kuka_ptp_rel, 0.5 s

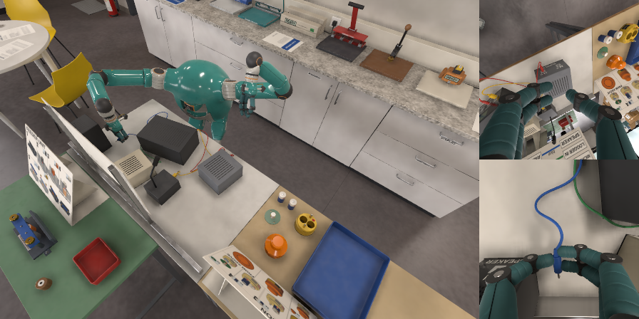R joints 129 83 -81 99 106 -95 -22, 529 -283 926, 2 0 -100, 38 92 0, 6, tips 0 -15 129, 12 6 130, -12 9 130. L joints 147 108 -57 110 -70 114 79, 399 380 1157, 48 0 -88, 69 62 37, 19, tips 0 19 145, 12 -18 146, -12 -17 146. Torso joints 327. Base. Camera 1229 518 1931, -58 -11 -81, -23 97 3

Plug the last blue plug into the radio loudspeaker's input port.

R: PTP_REL {A1 -4.67, A2 14.76, A3 0.68, A4 10.41, A5 -0.87, A6 2.94, A7 -0.75}
R: GRIP(0.0)
L: PTP_REL {A1 -0.04, A2 0.07, A3 -0.03, A4 -0.03, A5 -0.02, A6 -0.06, A7 -0.10}
